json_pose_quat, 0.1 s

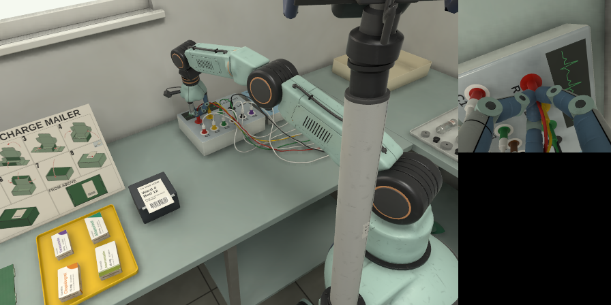R 696 142 117, 16 -10 -98, 65 -73 18, 1, tips 0 -6 146, 10 4 147, -8 4 147. Base. Camera -252 528 785, 67 -36 -65, -52 -85 -6
{"arm": {"position": [0.696, 0.142, 0.117], "rotation": [0.075, 0.930, 0.357, 0.056], "gripper": 0.001, "thumb": [0.000, -0.006, 0.146], "index": [0.010, 0.004, 0.147], "middle": [-0.008, 0.004, 0.147]}, "base": [0.000, 0.000, 0.000]}

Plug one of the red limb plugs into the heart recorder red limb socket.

{"arm": {"position": [0.696, 0.142, 0.119], "rotation": [0.075, 0.929, 0.357, 0.056], "gripper": 0.000, "thumb": [0.000, -0.010, 0.146], "index": [0.010, 0.006, 0.146], "middle": [-0.008, 0.005, 0.146]}}
